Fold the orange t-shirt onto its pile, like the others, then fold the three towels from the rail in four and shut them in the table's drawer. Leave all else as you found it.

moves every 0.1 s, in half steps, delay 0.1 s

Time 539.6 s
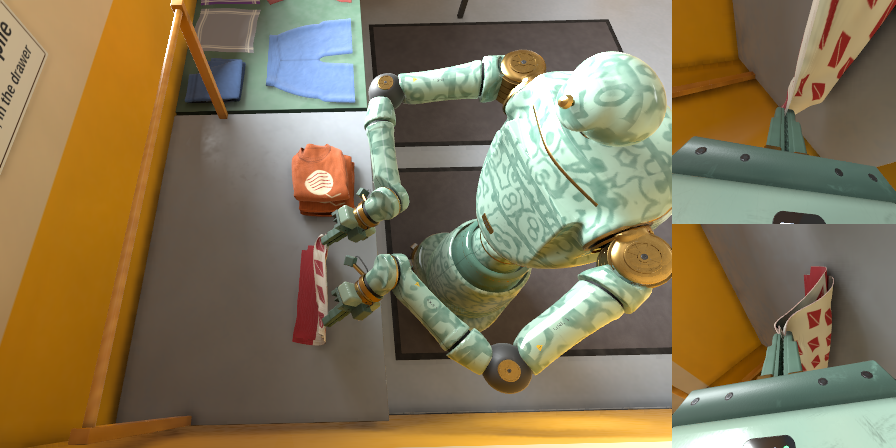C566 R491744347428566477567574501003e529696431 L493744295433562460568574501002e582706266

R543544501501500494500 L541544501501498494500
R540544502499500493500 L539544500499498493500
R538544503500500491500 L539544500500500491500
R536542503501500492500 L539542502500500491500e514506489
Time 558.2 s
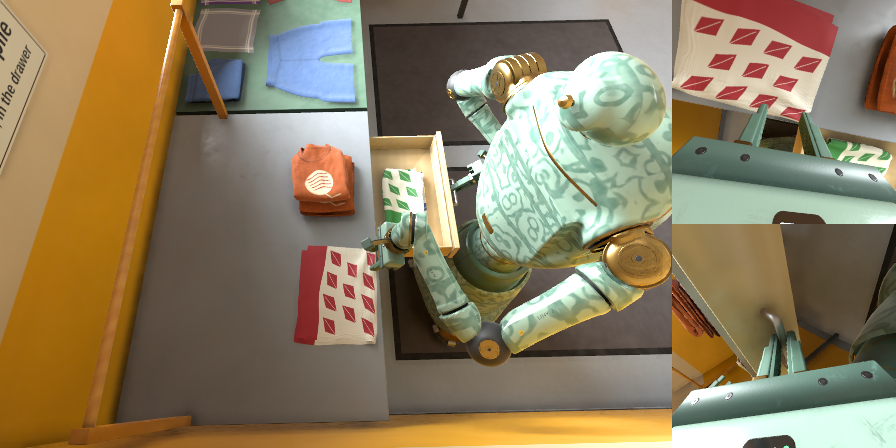C566 R597798420420555475557582502019e596738480 L522755340465594499498500600044e578717279

hold
R500502500
R503502499500500500507
R509500500498498499500
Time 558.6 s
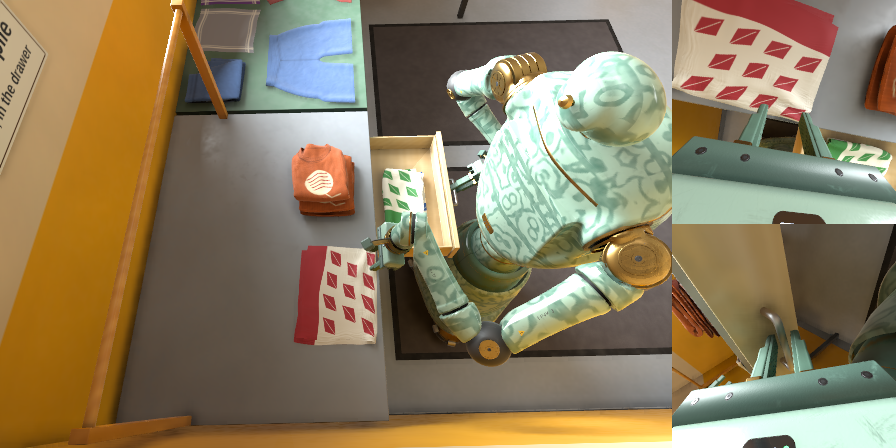C566 R598798419420555475557582502027e596738480 L522755340465593499498500600044e578717279

R521490503498498499504
R538468517502502501500
R546446533503506503504
R532432547505510509500
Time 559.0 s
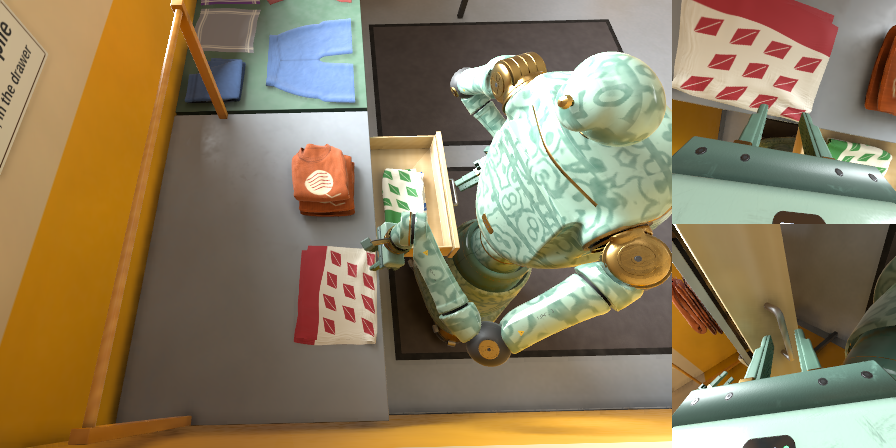C566 R605791423420555477556583502035e601736483 L522755340465593499498500600044e578717280

R511430555509514510500e527460538
R494438559516516509500e520460535
R480448557522518510504
R466458553526520509500
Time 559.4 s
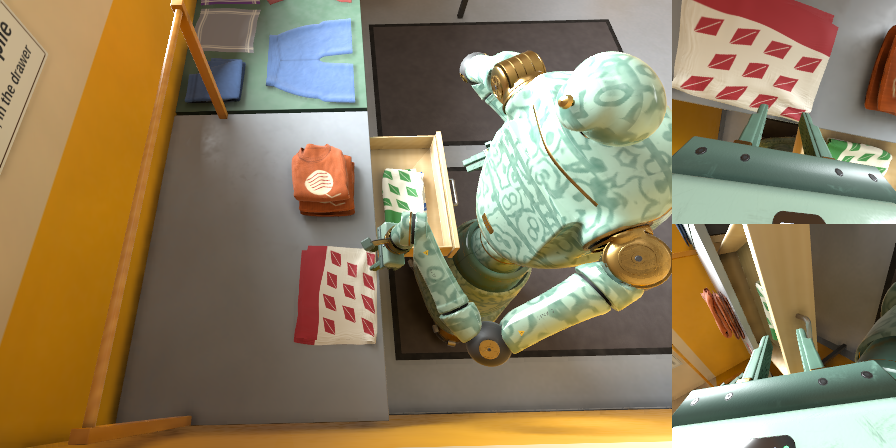C566 R603776436414551495551586506039e606727491 L522755340465594499498500600044e578717279

R457464542526516509500
R451468527526508509500
R446472513527500512500e496478514
R442474507527494514500e493480512
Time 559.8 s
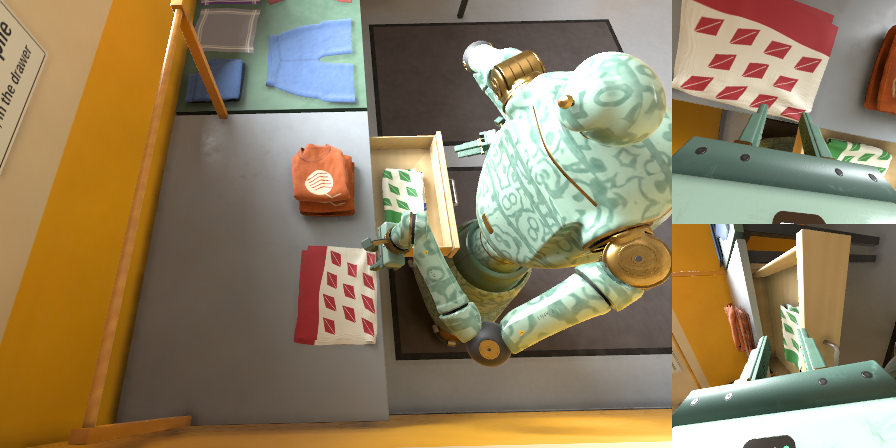C566 R593770441411546507546587519039e606722494 L522755340465593499498500600044e578717279

R440476502527490514500
R436480501529488515500
R436480501529490513500
R436482501529490513500
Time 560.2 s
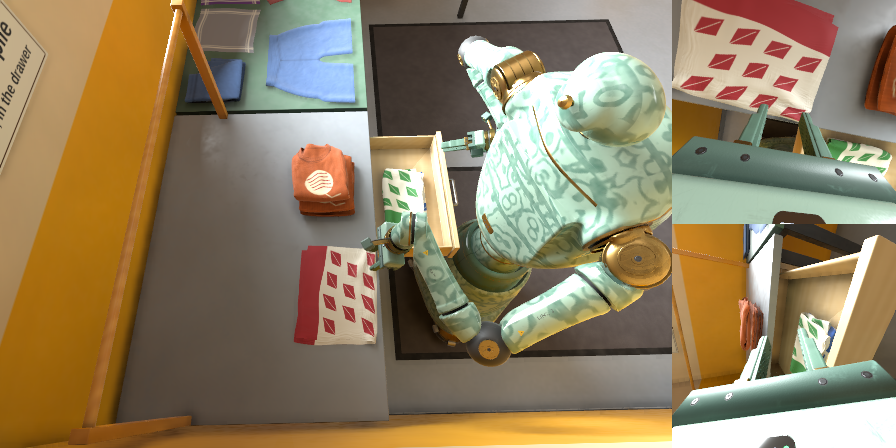C566 R580765442407535509535584541039e600720496 L522755340465593499498500600044e578717279

R437482499529492513500
R436484496529494513500
R437484494530494511500
R435482493531494509500
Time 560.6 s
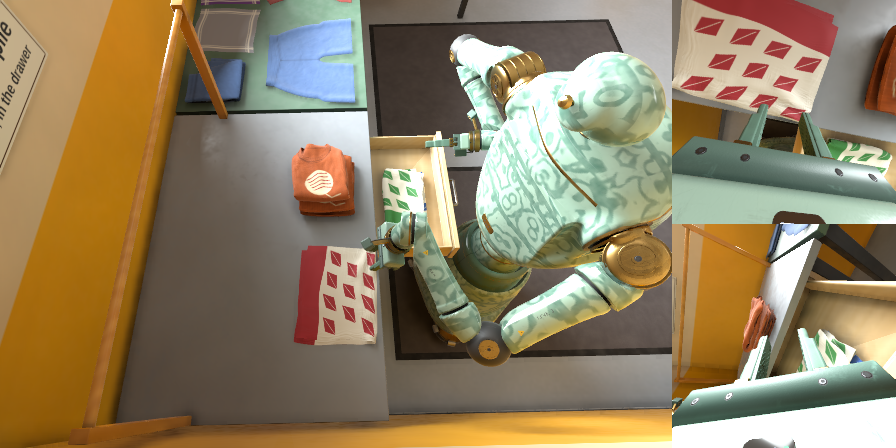C566 R566761441404524510525575561039e594718496 L522755340465593499498500600044e578717279

R434482491531496509500
R432480490530500507500e462496492
R431480487531502503500
R432478486532504501500
